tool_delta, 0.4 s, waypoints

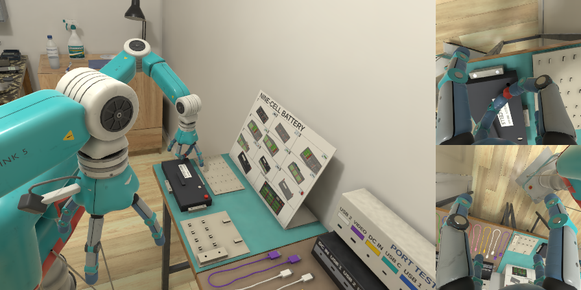R -120 370 314, 0 100 0, 6 0 100, 126, tips 0 -73 123, 72 0 123, 0 72 123, -72 0 123. L -52 655 941, 0 100 1, 52 0 85, 8, tips 0 11 110, 76 0 122, 0 -11 110, -75 0 122. Base. Camera 699, 6 53 85, 99 -11 0

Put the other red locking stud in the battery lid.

R500500500 L500500510500500501492t500495497i500500500m500508494r500500500 B500500500
